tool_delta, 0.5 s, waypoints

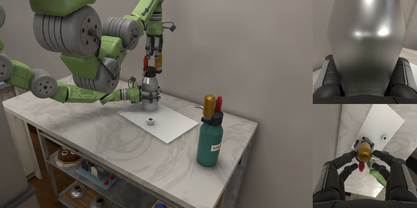R 0 346 1070, 0 100 0, -21 0 -98, 38, tips 18 -27 146, 18 27 147, -18 26 146, -18 -27 147. L 21 546 1091, 98 0 18, 18 0 -98, 30, tips 19 27 144, 18 -19 143, -18 -20 143, -18 19 143. Base. Camera 1556, 1 49 87, 100 -2 0

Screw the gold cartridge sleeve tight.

R511517500500500365499t500500500i500500500m500500500r500500500 L500500499500500500485t500471487i499528490m499529489r499473491 B500500500
